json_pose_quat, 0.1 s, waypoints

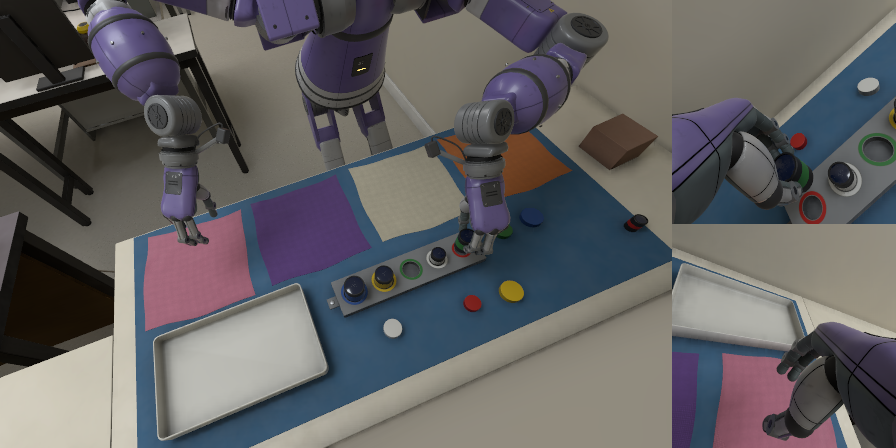R 328 -486 139, 0 0 -100, 84 -54 0, 50, tips 15 14 125, 24 79 126, 6 79 126, -10 40 66. L 562 -4 111, 0 0 -100, -98 21 0, 28, tips 15 -24 124, 24 -68 125, 7 -67 125, -10 -43 56. Base. Camera 773 -317 674, -52 13 -84, 37 93 -9
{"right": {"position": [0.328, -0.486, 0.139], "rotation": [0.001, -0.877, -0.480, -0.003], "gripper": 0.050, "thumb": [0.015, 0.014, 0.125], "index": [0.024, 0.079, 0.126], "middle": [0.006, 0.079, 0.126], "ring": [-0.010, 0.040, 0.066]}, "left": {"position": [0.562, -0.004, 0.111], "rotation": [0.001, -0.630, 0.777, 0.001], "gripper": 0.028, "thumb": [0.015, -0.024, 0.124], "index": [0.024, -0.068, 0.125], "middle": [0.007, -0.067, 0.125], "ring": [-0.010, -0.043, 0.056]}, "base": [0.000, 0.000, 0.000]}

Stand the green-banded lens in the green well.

{"right": {"position": [0.329, -0.485, 0.138], "rotation": [0.002, -0.876, -0.482, -0.002], "ring": [-0.010, 0.041, 0.066]}, "left": {"position": [0.550, -0.089, 0.107], "rotation": [0.001, -0.624, 0.782, 0.001], "gripper": 0.013, "thumb": [0.016, -0.040, 0.120], "index": [0.023, -0.060, 0.123], "middle": [0.006, -0.059, 0.123], "ring": [-0.010, -0.042, 0.056]}}
